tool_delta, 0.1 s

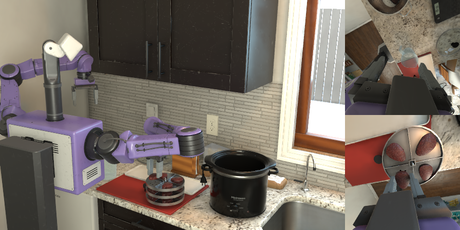R -71 734 1665, 0 100 0, 82 0 -58, 38. L -426 503 1995, 0 100 0, 92 0 39, 94. Base. Camera 1780, 0 27 96, 100 -1 0

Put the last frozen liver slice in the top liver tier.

R499501500500500500496 L501500500 B500500500
